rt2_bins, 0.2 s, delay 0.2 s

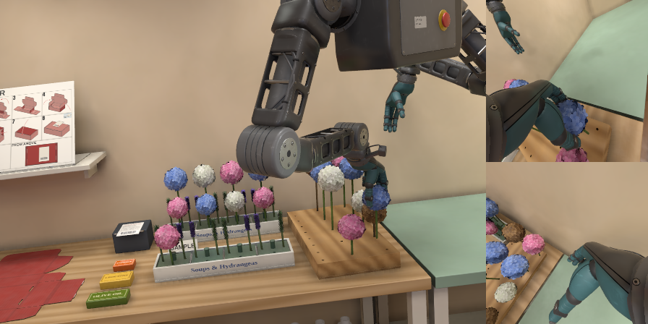R 250 -395 340, -25 49 -83, 77 -43 -48, 96, tips 15 -12 123, 21 106 124, 4 106 125, -13 107 122. L 98 -31 194, 0 0 -100, -21 98 0, 63, tips 15 -5 125, 24 -83 126, 7 -82 125, -10 -41 61. Base. Camera -634 1067 617, 74 -64 -21, -67 -74 -11

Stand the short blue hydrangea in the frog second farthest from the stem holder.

0 128 128 128 128 128 128 0 128 128 128 128 128 128 128 128 128 128 128 128 162 138 129 128 128 141 127 128 128 128 128 128 128 128 128 128 128 128 128 128 128 128
